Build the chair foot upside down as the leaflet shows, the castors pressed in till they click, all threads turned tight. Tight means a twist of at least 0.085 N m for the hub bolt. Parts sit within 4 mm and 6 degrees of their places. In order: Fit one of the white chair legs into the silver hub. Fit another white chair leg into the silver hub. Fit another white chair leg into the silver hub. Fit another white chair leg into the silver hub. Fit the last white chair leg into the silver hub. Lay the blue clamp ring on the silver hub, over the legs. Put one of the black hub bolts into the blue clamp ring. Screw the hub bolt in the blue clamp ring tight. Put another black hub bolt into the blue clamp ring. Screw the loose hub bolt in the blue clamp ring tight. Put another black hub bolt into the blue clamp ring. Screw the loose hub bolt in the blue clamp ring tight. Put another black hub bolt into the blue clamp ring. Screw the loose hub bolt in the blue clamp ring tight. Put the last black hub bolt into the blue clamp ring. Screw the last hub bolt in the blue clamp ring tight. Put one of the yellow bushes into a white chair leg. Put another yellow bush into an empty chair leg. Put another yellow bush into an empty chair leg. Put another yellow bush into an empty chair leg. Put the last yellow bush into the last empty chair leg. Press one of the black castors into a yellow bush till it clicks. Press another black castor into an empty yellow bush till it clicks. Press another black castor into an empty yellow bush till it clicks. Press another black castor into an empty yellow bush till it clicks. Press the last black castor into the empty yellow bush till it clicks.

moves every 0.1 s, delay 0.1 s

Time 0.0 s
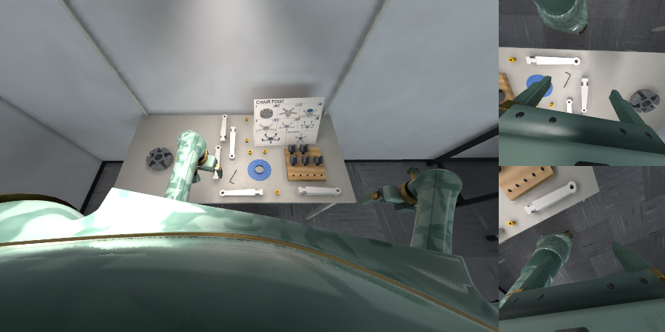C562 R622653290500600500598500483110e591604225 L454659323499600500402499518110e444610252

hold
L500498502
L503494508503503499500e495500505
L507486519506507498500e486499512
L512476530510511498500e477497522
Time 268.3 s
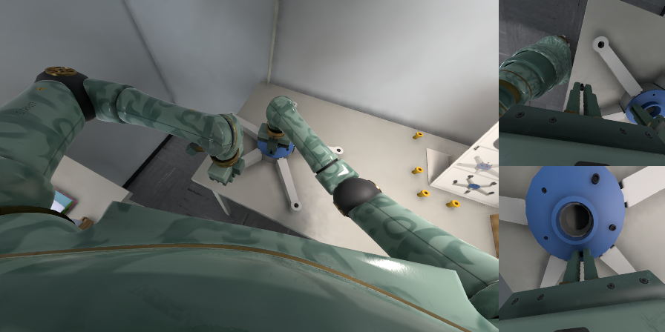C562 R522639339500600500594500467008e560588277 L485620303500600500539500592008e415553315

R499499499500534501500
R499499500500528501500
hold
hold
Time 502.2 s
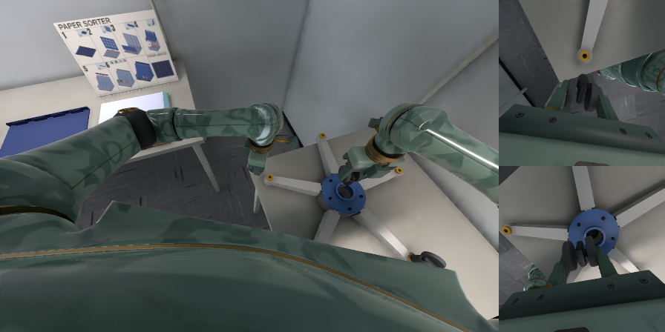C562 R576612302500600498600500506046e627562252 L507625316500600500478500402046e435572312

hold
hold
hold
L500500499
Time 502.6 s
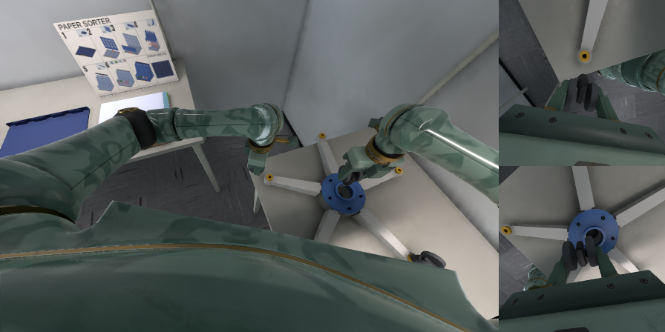C562 R576612302500600498600500506046e627562252 L507625316500600500478500402046e435572312

L502506501
L504512502500501500500
L504510501
hold
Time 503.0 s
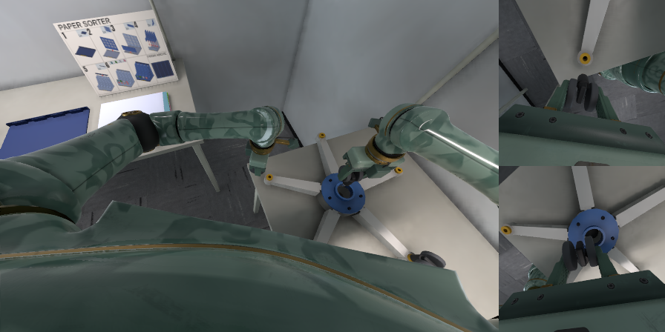C562 R576612302500600498600500506046e627562252 L508628316500600500477500403046e437574310

L500499500
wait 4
L499499500
hold
hold
L500500500
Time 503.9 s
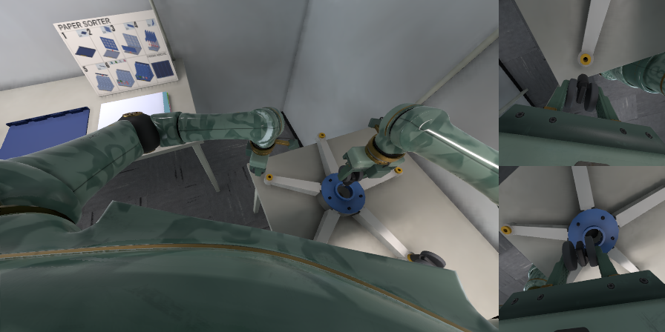C562 R576612302500600498600500506046e627562252 L508628316500600500477500403046e436574310

hold
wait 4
L510503497
L519506495
L520508495
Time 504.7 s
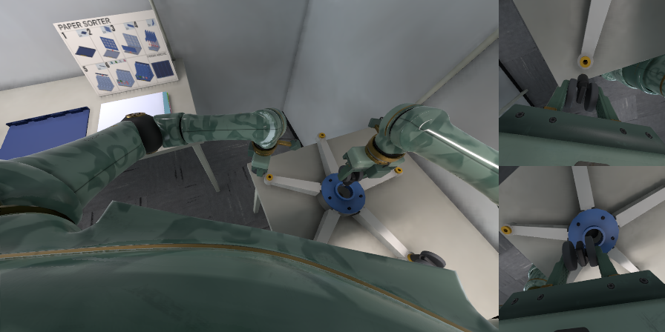C562 R576612302501600498600500506046e627562252 L511629316500600500477500403046e438575310

L515508496
L507508498
L502508499
hold
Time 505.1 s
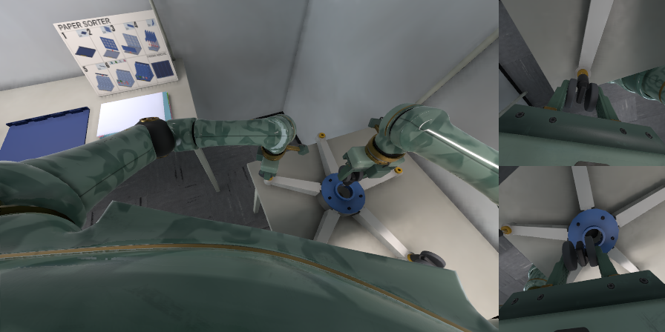C562 R576612302500600498600500506046e627562252 L516633315500600500477500403046e444577309

L500501499
hold
hold
hold
L500507500
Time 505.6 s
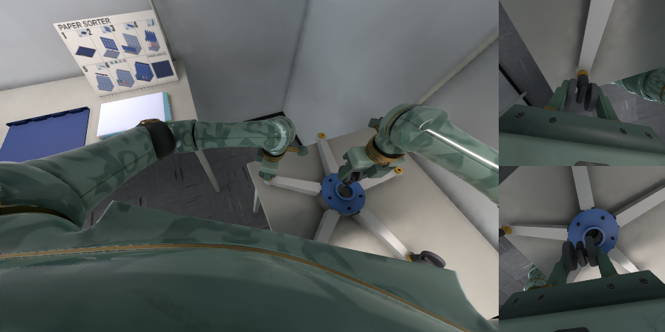C562 R576612302500600498600500506046e627562252 L516634315500600500477500403046e444577308

L500513500
L500514500
L500509500
L500510500
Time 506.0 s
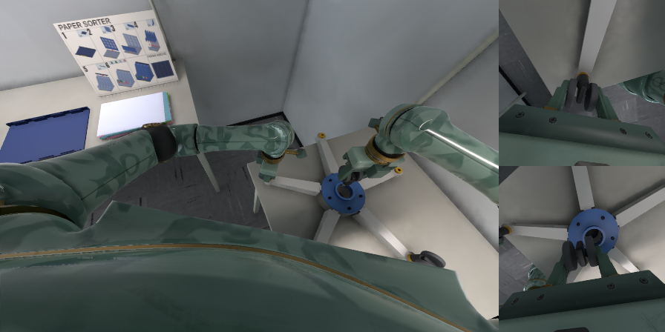C562 R576612302501600498600500506046e627562253 L516638315500600500477500403046e445579307

L500513500
hold
hold
L500508500
L499504500
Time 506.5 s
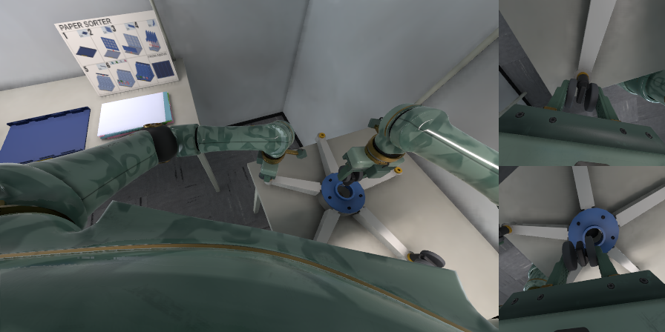C562 R576612302501600498600500506046e627562253 L517638315500600500477500403046e445579308

L500500500
L500497500
hold
hold
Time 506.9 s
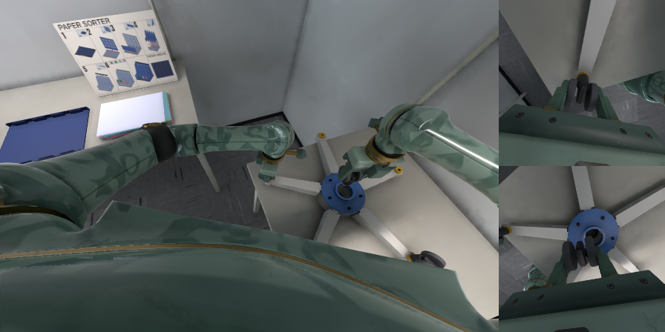C562 R576612302500600498600500506046e627562252 L516638315499600500477500403046e445579307

hold
L500497500500500500516
hold
hold
hold
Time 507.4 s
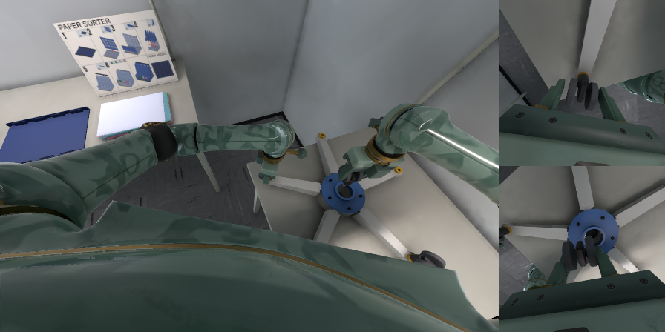C562 R576612302500600498600500506046e627562252 L516637315499600500477500403062e445579307

hold
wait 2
R511501503500505500500 L500492499
R523504507500511500500 L500483500
R537507511501517500500 L500475500
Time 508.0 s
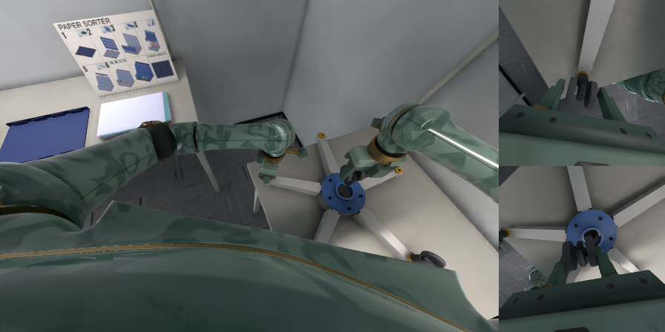C562 R579613303500600498600500502046e627562252 L516635315500600500477500403062e445578308

R547509514501521499500 L499472499
R553509517501524499500 L499477499
R555510517501525499500 L499484500
R557510518501525499500 L500492500
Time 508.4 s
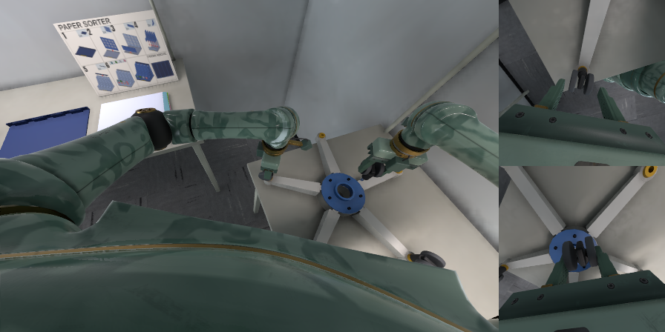C562 R598617309500600498596500471046e630559246 L516625315500600500477500403062e444573312

R558510518501526499500 L500497500
R557510518501526499500
R557510518501526499500
R557509518502525499500
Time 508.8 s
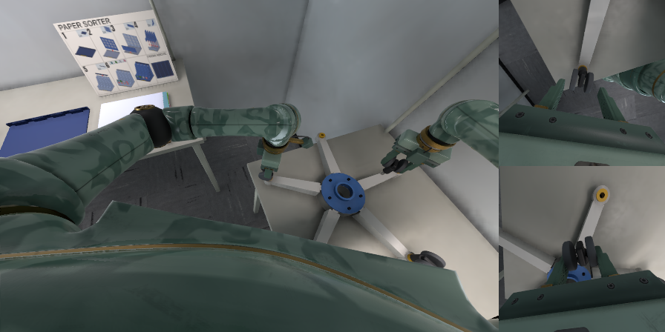C562 R625622318499600498575499434046e630559247 L516624315500600500477500403062e444571312

R556509518502525498500
R553509518501524498500
R549508517501522499500
R537505512501517499500
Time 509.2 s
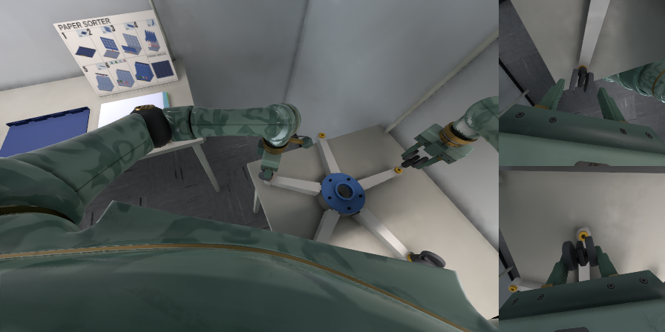C562 R647626325499600499549500413046e625560257 L516624315499600500477500403062e444571312

R524503508501511498500
R512501504501506498500
hold
hold
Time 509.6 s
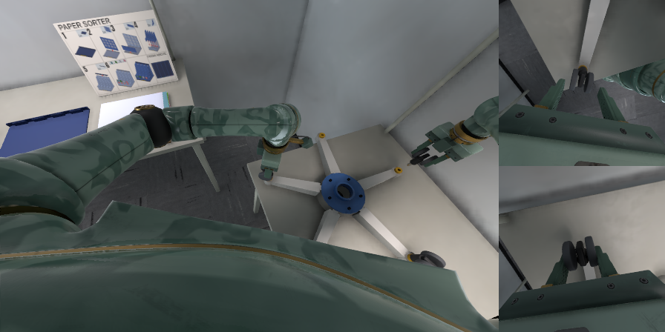C562 R654628327500600500539500408046e622560263 L516624315499600500477500403062e444571312

hold
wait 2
R499499501
hold
R499499500
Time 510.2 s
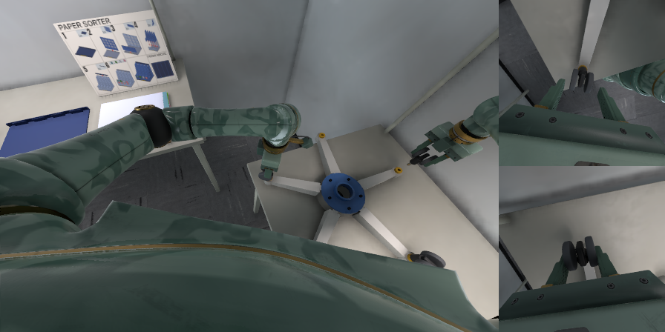C562 R654628327500600500539500408046e622560263 L516624315499600500477500403062e444571312

hold
hold
hold
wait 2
R491503495500501500500
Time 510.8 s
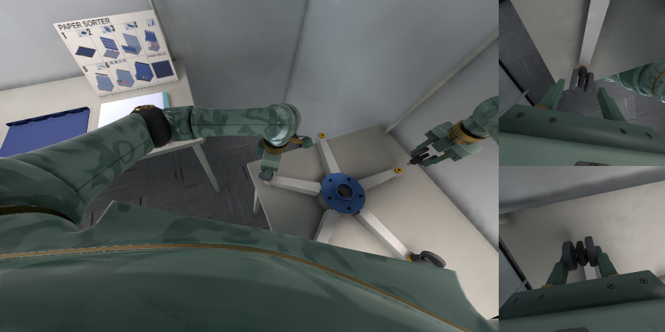C562 R654628327500600500539500408046e622560263 L516624315499600500477500403062e444571312

R483506491
R483508490499501500500
R487507493
R492508497500501501500
